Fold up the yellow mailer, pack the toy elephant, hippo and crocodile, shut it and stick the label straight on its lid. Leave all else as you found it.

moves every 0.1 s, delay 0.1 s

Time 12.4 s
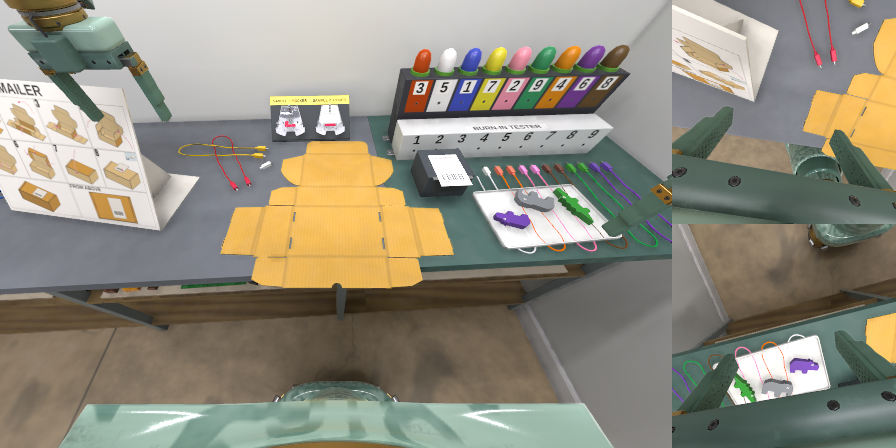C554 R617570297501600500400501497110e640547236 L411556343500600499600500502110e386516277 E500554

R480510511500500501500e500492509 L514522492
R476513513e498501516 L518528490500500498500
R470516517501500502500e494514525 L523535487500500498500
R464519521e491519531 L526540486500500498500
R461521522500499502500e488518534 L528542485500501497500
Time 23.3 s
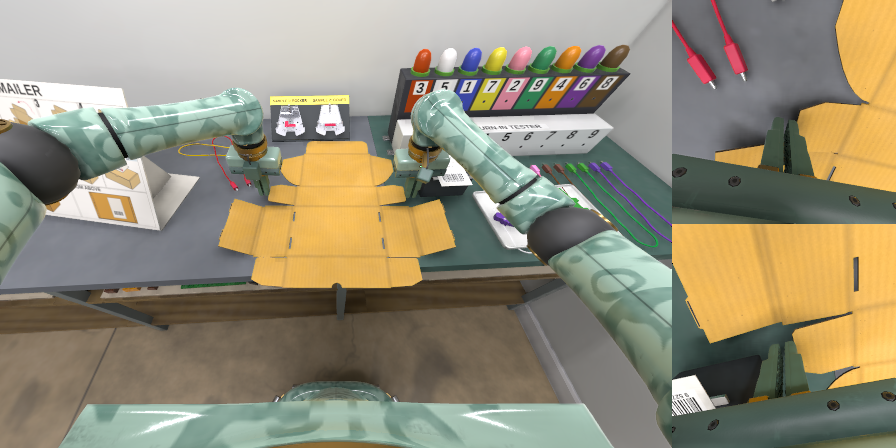C554 R552612353507600500400507499005e586572293 L453613353493600500600507501004e412544298 E500554

R486481499500500495500 L514481499500500505500
R483482499500500495500 L517483499500500505500
R484486499500500496500 L517486499500500504500
R494490500503500502500e505492501 L507490499500500497500
R506495500506499508500e522504492 L494495500500501489500
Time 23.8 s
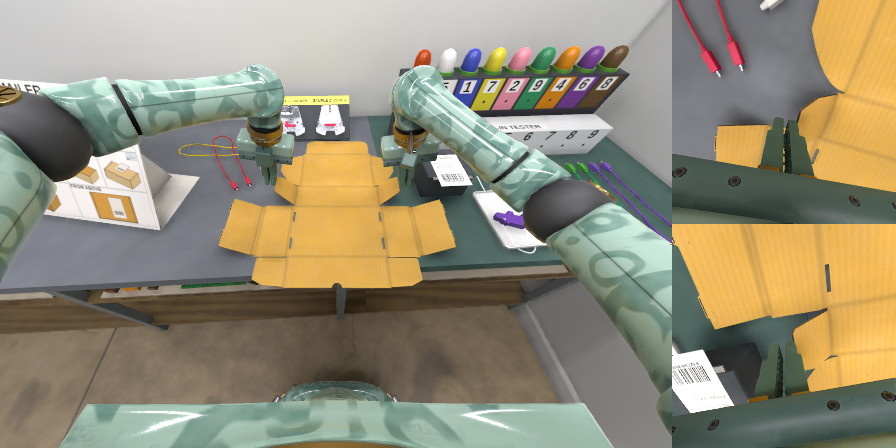C554 R545603353516599501401516500005e581564299 L459604354484599500599516501004e420537301 E500554

R517504499508499510500 L482505500500501484500e465508487
R521514499508499510500 L477515500500500482500
R517523500507499509500 L482524500501500482500
R509527500505500509500 L491529500500500482500
R498520500502499510500 L503522500500500482500
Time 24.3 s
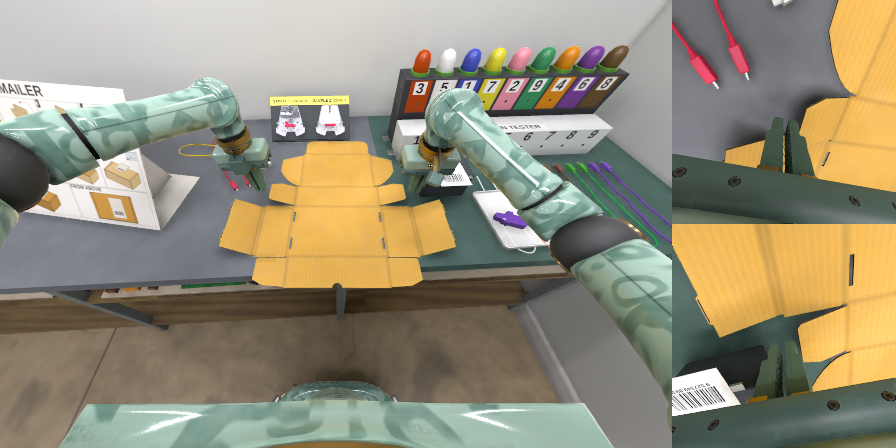C554 R553610353498599514400499499006e594572290 L451612353515599500599485500005e404544295 E500554

R490509500499498512500 L513510499500500484500
R489498499497499513500 L515497499500499490500
R490492499496499514500 L515489499
R489490499495498513500 L518483499500500502500
R486491499493499511500 L522482499500501507500
